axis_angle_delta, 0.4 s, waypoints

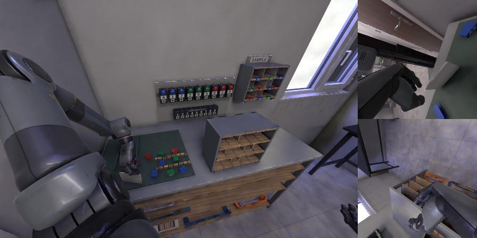R 676 -268 176, 86 49 12, 24 -20 -95, 40, tips 17 19 123, 26 75 125, 6 75 125, -15 75 121. L 235 462 129, 35 -30 -89, 78 62 10, 20, tips 17 -29 124, 25 -65 125, 6 -65 125, -13 -40 67. Base. Head 44 33. Camera 115 62 650, 61 58 -54, 69 -72 0

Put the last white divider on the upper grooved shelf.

right position: 0.0 0.0 0.0; gripper: 3.9; thumb: 0.0 0.1 0.1; index: 0.0 0.0 0.0; middle: 0.0 0.0 0.0; ring: 0.0 0.0 0.0
left position: -6.6 7.3 -1.7; rotation: 0.32 0.68 -0.66 10.8; gripper: 1.9; thumb: 0.0 0.0 0.0; index: 0.0 0.0 0.0; middle: 0.0 0.1 0.0; ring: 0.0 0.0 -0.1
base: 0.0 0.0 0.0
